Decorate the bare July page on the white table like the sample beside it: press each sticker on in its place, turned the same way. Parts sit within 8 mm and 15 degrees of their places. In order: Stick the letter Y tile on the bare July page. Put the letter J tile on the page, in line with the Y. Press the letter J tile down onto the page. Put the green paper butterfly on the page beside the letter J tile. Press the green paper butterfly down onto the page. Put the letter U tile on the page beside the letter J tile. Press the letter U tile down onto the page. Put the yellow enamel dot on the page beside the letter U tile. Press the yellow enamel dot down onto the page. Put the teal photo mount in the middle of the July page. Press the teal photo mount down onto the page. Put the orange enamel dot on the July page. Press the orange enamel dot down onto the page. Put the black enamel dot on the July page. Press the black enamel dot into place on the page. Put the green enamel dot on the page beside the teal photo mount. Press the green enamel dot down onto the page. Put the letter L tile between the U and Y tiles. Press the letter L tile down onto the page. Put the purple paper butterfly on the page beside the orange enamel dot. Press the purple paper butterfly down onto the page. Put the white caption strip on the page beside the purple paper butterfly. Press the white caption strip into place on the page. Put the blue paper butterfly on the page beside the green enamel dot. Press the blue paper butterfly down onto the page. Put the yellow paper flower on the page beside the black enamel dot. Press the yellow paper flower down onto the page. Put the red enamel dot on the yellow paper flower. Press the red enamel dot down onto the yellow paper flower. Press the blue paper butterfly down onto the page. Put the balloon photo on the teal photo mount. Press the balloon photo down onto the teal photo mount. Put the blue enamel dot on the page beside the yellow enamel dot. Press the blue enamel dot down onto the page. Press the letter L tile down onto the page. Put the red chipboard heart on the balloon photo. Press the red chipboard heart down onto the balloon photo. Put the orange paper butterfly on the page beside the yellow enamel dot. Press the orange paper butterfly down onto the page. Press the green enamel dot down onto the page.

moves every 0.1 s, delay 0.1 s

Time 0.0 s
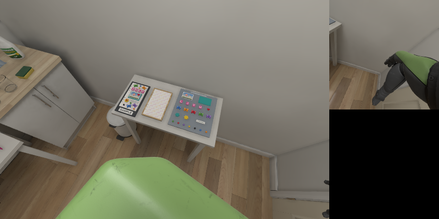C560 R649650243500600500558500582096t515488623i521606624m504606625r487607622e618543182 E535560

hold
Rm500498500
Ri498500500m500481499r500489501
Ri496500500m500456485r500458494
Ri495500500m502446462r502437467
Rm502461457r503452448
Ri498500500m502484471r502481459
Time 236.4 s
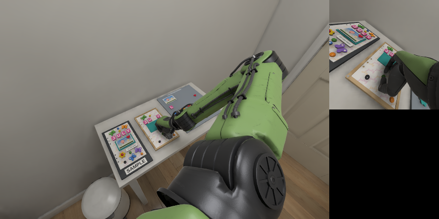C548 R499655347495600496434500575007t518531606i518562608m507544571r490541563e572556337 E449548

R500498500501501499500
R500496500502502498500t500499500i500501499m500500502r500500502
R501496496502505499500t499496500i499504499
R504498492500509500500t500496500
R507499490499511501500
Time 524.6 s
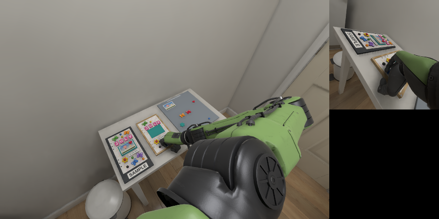C548 R507671334487599498411489544012t518528607i517566608m507544574r490540566e590578314 E449548

R500492500497499495500
R499492502498501494500
R499493505499504494500
R500492508499507493500
R501492511500510493500
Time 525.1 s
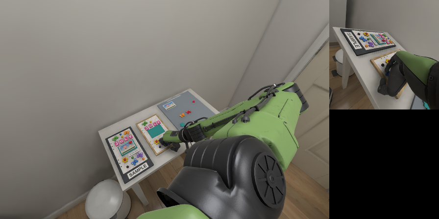C548 R507667335496600495412499547012t518528607i517566608m507544574r490540566e584568325 E449548

R501494510500510494500
R502497508500507496500
R501499504500504498500
hold
R500499499
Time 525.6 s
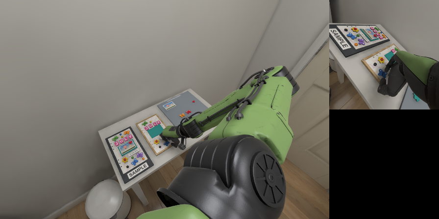C548 R508665339503600495419505558012t518528607i517566608m507544574r490540566e579563330 E449548

hold
R500500500
R500503500e500503500
R500507500e500507500
R500507500e500507500
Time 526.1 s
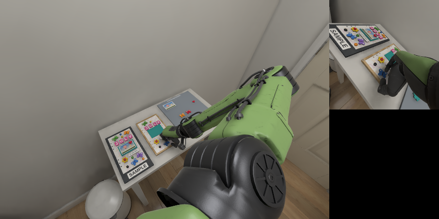C548 R508665339503600495419505558012t518528607i517566608m507544574r490540566e580564330 E449548

hold
hold
hold
hold
R500502500498501502500
R500503500497501503500
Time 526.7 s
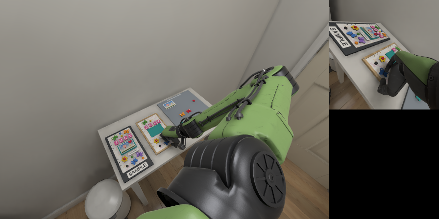C548 R508665339503600495419505558012t518528607i517566608m507544574r490540566e580564330 E449548

R500503500498500503500
R500502500499499502500
hold
hold
hold
